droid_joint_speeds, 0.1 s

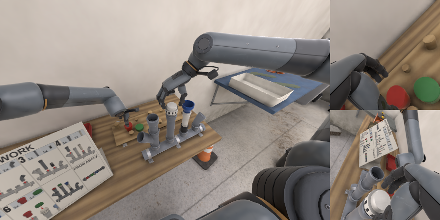R joints 105 97 -87 123 136 -60 -37, 468 -178 322, -1 1 -100, 21 98 1, 54, tips 16 11 123, 27 82 125, 6 81 125, -14 43 57. L joints 104 34 -119 73 -97 38 -109, 666 35 99, 0 1 -100, -100 1 0, 61, tips 17 -8 123, 27 -86 125, 6 -86 125, -13 -40 66. Torso joints 651. Base. Head -19 41. Camera 130 -28 613, 71 -25 -66, -33 -94 0

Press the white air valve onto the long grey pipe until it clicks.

[0.17, 0.09, 0.12, -0.22, -0.18, -0.23, 0.62, 0.24, 0.000, 0.000, 0.000, 0.001, 0.011, 0.000, 0.000, 0.013, 0.000, 0.000, -0.022, 0.022, -0.01, -0.01, 0.00, -0.02, 0.01, 0.00, -0.01, 0.36, 0.000, 0.000, 0.000, 0.000, 0.000, 0.000, 0.000, 0.000, 0.000, 0.000, 0.000, 0.000, 0.000, 0.000, 0.000, 0.00, 0.00, 0.00]
